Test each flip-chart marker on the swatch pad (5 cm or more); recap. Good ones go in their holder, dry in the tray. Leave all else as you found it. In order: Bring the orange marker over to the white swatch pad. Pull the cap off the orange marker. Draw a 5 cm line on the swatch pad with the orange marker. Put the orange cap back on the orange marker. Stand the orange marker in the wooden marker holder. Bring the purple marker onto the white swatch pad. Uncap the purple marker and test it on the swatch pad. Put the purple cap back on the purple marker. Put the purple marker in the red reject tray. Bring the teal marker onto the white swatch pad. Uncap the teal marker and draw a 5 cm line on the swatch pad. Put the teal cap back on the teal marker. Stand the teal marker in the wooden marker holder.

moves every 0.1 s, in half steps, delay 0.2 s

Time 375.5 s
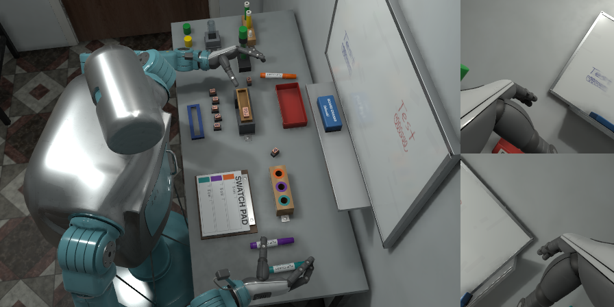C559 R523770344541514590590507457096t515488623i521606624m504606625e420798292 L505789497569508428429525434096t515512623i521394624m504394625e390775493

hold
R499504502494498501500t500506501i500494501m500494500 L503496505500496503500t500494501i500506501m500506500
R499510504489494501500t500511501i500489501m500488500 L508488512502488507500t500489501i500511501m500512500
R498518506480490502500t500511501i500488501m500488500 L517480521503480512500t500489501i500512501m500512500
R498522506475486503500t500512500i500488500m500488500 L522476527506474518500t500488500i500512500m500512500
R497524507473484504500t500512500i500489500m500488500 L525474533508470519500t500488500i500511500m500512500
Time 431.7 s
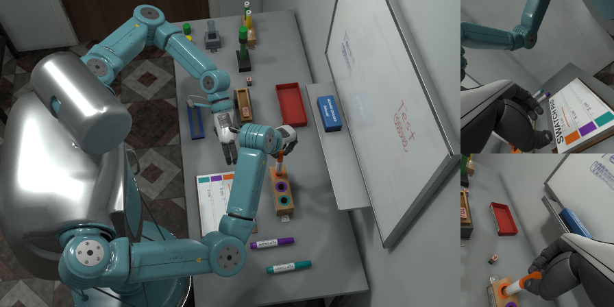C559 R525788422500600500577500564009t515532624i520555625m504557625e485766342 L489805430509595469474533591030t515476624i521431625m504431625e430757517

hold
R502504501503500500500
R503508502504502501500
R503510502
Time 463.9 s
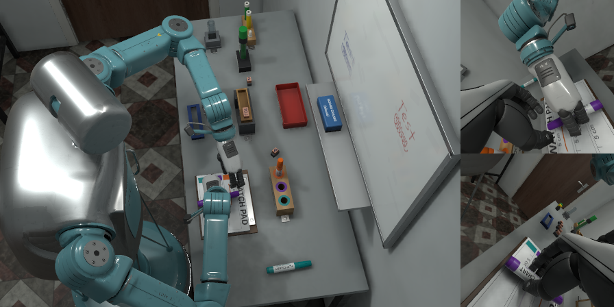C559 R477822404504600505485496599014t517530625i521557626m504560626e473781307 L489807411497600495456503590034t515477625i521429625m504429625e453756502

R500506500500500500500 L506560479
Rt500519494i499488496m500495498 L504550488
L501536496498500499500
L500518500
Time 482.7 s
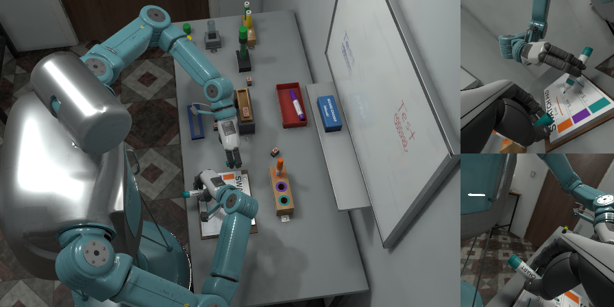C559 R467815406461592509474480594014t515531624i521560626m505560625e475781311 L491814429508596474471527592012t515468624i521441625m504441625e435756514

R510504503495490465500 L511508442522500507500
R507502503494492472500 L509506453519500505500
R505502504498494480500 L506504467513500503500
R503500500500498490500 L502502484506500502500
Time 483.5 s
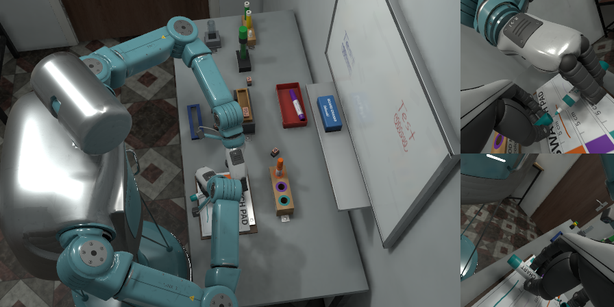C559 R472816406495600502461497592014t515531624i521560626m505560625e479775314 L494816413501600497470503595012t515468624i521441625m504441625e455754500

R500502500500508500500 L498500499500498500500
R502502501500514500500e499498492 L496500499500496500500
R504502501500512500500 L491500498
R510500503 L488502496
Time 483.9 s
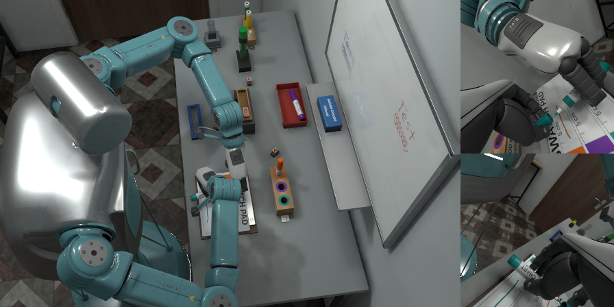C559 R472817406495600502464497593014t515531624i521560626m505560625e479776314 L494817413501600496469504595012t515468624i521441625m504441625e455754500

R512500504 L488502496
R513498506 L488500496
R512498504 L490500497
R509500502t502517495i499487495m500495498 L491500498
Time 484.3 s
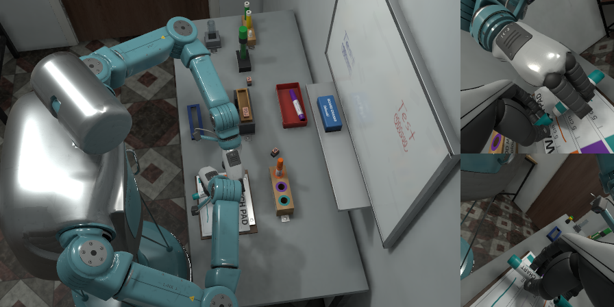C559 R474817407495600502468497595014t515531624i521560626m505560625e479775313 L492817412501600496469504595012t515468624i521441625m504441625e455755501

R509500502 L491500498
R509500502 L493500497
R504500501
hold
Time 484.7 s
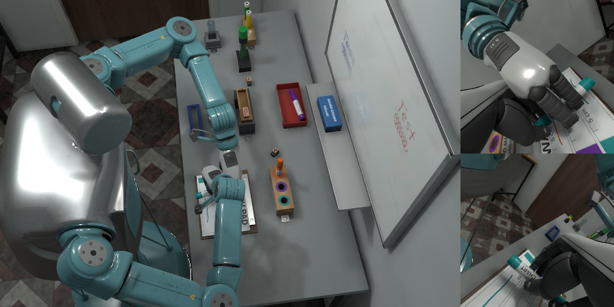C559 R476817408495600502468497595014t515531625i521559626m504560625e480775314 L490817412501600496469504595012t515468624i521441625m504441625e455755501

hold
R500500500 Lt501491498i499506498m500503499
L500500500t501500500i500501500m500501500
Lt500501500i500499500m500499500
L500496500t500501500i500498500m500498500
L503478502t500501500i500498500m500497500
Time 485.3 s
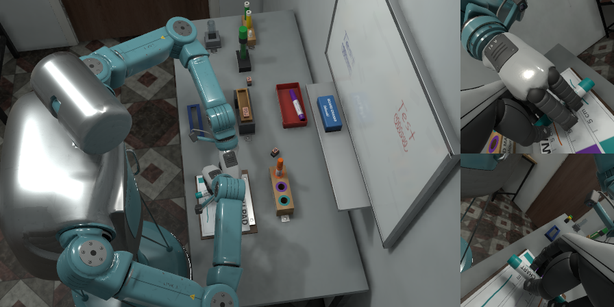C559 R476817408495600502467497595014t516531625i521559626m504560625e480775315 L490817412501600496469504595014t514469625i521440626m503440626e454755501

L507456503500496500500t500502500i500497500m500497500
R498500499502500494500 L512436504500486503500t500505500i500494500m500494500
R500500500504500485500 L512428504499476507500t501504500
R501500498507500475500 L512426504498468509500t501502500e503462505
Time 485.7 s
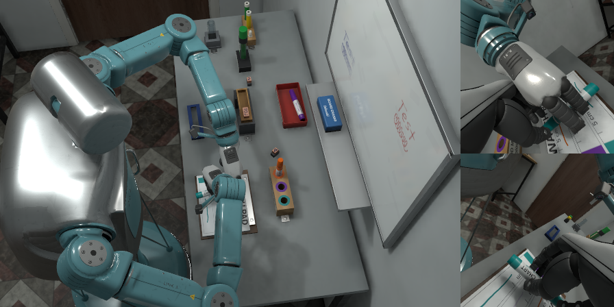C559 R476817408496600502468497595014t515531625i521559626m504560625e480775314 L491810412501600496466504594019t514471625i521437626m503437626e455753502

R503498500508498468500 L510430503497466510500e503462505
R503498500510498465500 L507432503498464512500
R502498501510500465500 L505440504498464512500
R502498501510500465500 L494460498498464509500
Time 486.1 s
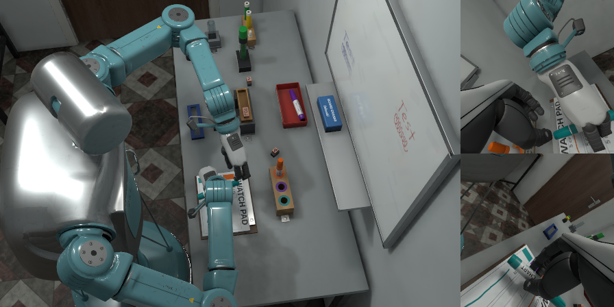C559 R477816408515599507466499594014t515531625i521559626m504560625e479775312 L493795413495600495445502584027t515474625i521432626m503432626e455746503

R503498500510500465500 L484482495498466509500
R503498500510500465500 L479496494499474507500
R503498500510500465500 L482500493499482504500
R504498501510498465500 L488502496499490504500
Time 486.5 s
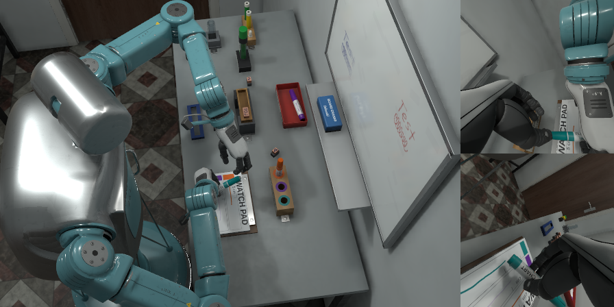C559 R479816408540590514466500594014t515531625i521559626m504560625e476778309 L491788412490599491426498567027t515474625i521432626m503432626e456742503

R504498501509498463500
R504498501509500463500 L500502500500500500500
R504496501510500465500
R503496500510500465500 L500500500
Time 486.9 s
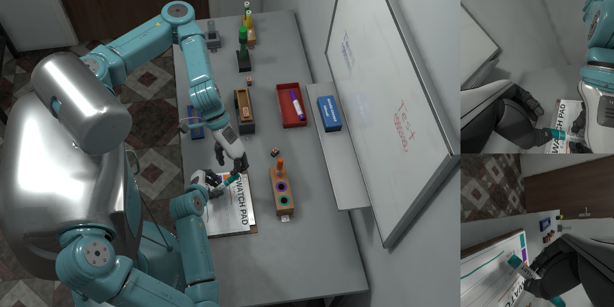C559 R480815409562575521466502594014t515531625i521559626m504560625e472783306 L489788412488599490422497562027t515474625i521432626m503432626e456742503

R506498499510500465500
R506500499510500465500
R507500501510500465500
R507502501509500463500
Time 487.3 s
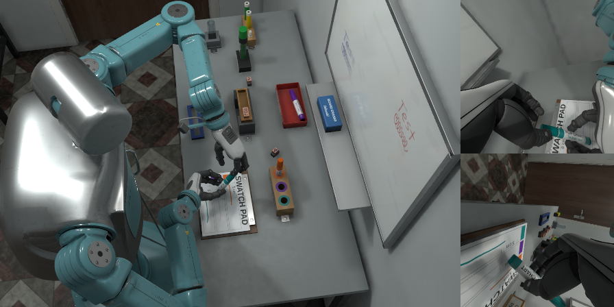C559 R482813409579555526466504594014t515531625i521559626m504560625e465788304 L489788412489599490422497563027t515474625i521432626m503432626e456742503

R506504502509500463500e465520490
R504504501510500465500
R504504501509498469500
R504512501506500479500
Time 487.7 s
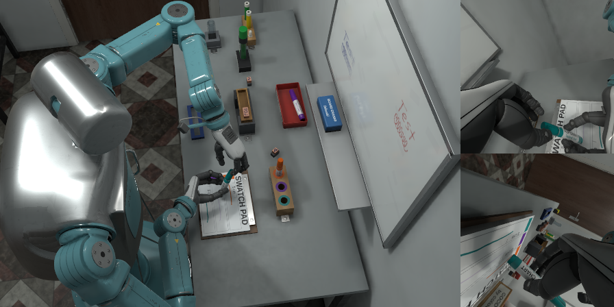C559 R484813409591531529468506594014t515531625i521559626m504560625e457794302 L489788412489599490422497563027t515474625i521432626m503432626e456742503

R503518500503500490500
R500512500
hold
hold
